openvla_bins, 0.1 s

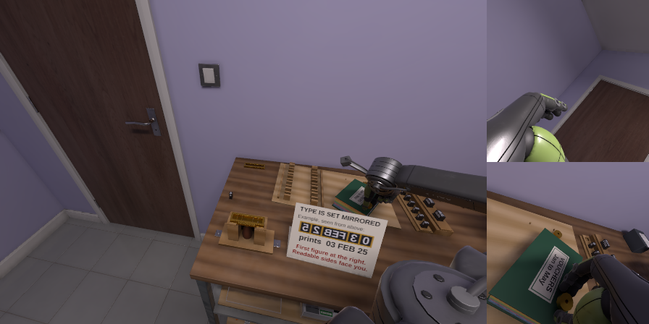R 422 142 660, 0 82 58, 77 -37 52, 26, tips 15 27 124, 24 67 125, 6 68 125, -10 39 62, -22 40 56. L -492 80 29, 14 -68 72, 92 36 16, 96, tips 15 12 123, 21 -106 124, 4 -106 125, -13 -107 122, -28 -104 102. Base. Head -33 36. Camera 575, 0 -81 -59

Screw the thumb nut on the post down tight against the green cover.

128 129 128 127 100 106 70 128 128 128 128 128 128 128 128 128 128 128 129 129 128 129 128 128 128 128 128 128 255 128 128 128 128 128 128 128 128 128 128 128 128 128 128 128 128 128 128 128 128
